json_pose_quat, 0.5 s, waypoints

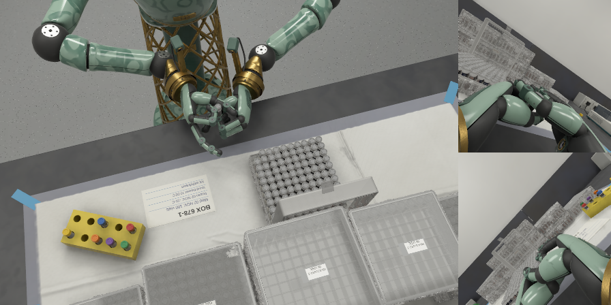R 524 15 85, 52 85 9, 85 -52 -2, 29, tips 13 30 104, 19 33 58, 3 111 99. L 521 -31 52, 23 -96 -15, -97 -21 -12, 0, tips 15 -39 101, 19 -37 56, 4 -37 55. Camera 891 -72 705, -43 10 -90, 26 97 -2
{"right": {"position": [0.524, 0.015, 0.085], "rotation": [0.365, -0.592, -0.325, -0.641], "gripper": 0.029, "thumb": [0.013, 0.030, 0.104], "index": [0.019, 0.033, 0.058], "middle": [0.003, 0.111, 0.099]}, "left": {"position": [0.521, -0.031, 0.052], "rotation": [0.372, 0.566, -0.507, 0.534], "gripper": 0.000, "thumb": [0.015, -0.039, 0.101], "index": [0.019, -0.037, 0.056], "middle": [0.004, -0.037, 0.055]}}

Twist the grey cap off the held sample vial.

{"right": {"position": [0.524, 0.015, 0.084], "rotation": [0.382, -0.583, -0.338, -0.633], "gripper": 0.014, "thumb": [0.016, 0.054, 0.095], "index": [0.019, 0.028, 0.056], "middle": [0.003, 0.110, 0.100]}, "left": {"position": [0.520, -0.030, 0.052], "rotation": [0.370, 0.566, -0.508, 0.534], "thumb": [0.014, -0.058, 0.092], "index": [0.014, -0.030, 0.053], "middle": [0.005, -0.028, 0.052]}}
